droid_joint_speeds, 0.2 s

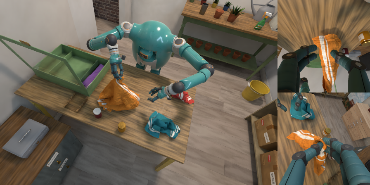R joints 93 52 -30 107 72 -85 78, 578 -58 309, 53 48 -70, 85 -30 43, 0, tips 0 -7 146, 12 4 147, -12 5 147. L joints 96 75 -64 90 -54 70 34, 546 168 183, 0 -62 -78, 100 0 0, 32, tips 0 25 146, 12 -24 147, -12 -24 147. Torso joints 418. Base. Camera 1133 219 1021, -57 -14 -81, -36 93 9

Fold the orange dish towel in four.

[0.37, 0.09, 0.14, 0.11, 0.16, -0.34, 0.25, 1.00, 0.000, 0.000, 0.000, 0.000, 0.000, 0.000, 0.000, 0.000, 0.000, -0.25, 0.15, 0.19, 0.18, 0.33, -0.24, -0.16, 0.75, 0.000, 0.000, 0.000, 0.000, 0.000, 0.000, 0.000, 0.000, 0.000, 0.000, 0.000, 0.000, 0.00]
